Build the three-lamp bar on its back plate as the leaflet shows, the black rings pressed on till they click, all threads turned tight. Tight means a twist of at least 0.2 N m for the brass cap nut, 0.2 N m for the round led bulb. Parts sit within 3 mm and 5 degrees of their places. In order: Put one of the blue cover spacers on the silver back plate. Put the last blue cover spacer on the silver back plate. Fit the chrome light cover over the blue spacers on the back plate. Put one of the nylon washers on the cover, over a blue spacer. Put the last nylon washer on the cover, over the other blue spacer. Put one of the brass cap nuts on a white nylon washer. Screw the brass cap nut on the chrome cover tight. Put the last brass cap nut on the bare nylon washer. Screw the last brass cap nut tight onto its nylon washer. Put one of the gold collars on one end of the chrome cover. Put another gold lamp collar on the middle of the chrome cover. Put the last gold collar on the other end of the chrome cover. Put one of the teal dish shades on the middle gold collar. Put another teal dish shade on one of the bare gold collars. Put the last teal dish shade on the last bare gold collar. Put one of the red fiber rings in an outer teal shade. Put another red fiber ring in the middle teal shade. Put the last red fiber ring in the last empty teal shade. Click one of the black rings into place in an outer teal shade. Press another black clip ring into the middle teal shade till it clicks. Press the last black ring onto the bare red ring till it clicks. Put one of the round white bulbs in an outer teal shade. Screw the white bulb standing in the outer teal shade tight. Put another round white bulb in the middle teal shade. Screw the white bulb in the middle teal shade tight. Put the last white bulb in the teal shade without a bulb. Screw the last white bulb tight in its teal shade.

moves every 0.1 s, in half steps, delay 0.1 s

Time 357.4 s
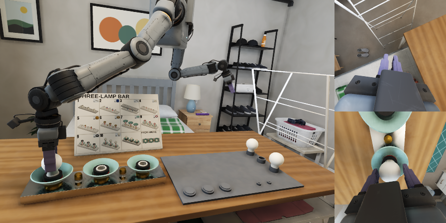C515 R413588386500600500550500413069e470496436 L629547602549587501471517406014e519523630

R500474500500424500500e507528529
R501474502500424500500e503526528
R500474500500424500500e498526529
R500474500500424500500e495524532
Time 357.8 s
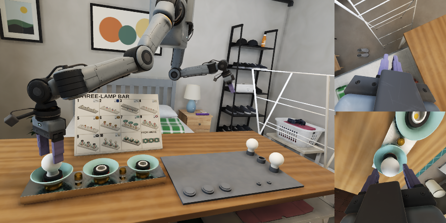C515 R413582386500600499589500454069e472502442 L629547602549587501471517406014e519523631

R500474500501426498500e493520531
R500476500501432498500
R500482500500448500500
R500488500500468500500
